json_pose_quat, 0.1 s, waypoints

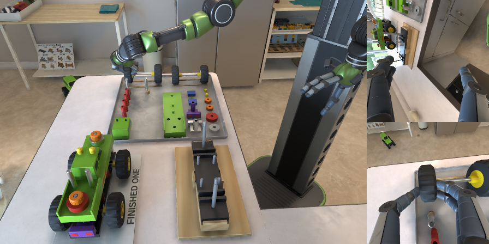R 581 -591 1009, -39 -51 -77, -80 60 1, 26, tips 0 -21 144, 12 22 147, -12 22 146. L 298 140 1100, 65 -24 -72, -68 25 -69, 126, tips 0 75 145, 12 -74 147, -12 -74 147. Base. Camera 1054 405 1567, -49 -61 -63, -78 63 0
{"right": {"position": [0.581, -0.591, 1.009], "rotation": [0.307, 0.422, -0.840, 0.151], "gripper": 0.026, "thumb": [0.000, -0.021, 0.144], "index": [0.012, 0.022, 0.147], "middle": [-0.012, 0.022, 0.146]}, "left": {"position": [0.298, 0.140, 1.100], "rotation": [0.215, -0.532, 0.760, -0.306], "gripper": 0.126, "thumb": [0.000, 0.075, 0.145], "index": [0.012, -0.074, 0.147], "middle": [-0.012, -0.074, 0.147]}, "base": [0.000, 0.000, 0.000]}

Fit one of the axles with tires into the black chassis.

{"right": {"position": [0.585, -0.568, 1.067], "rotation": [0.305, 0.425, -0.838, 0.154], "gripper": 0.011, "thumb": [0.000, 0.004, 0.134], "index": [0.012, 0.000, 0.139], "middle": [-0.012, 0.001, 0.138]}, "left": {"position": [0.298, 0.141, 1.100], "rotation": [0.216, -0.533, 0.759, -0.306]}}
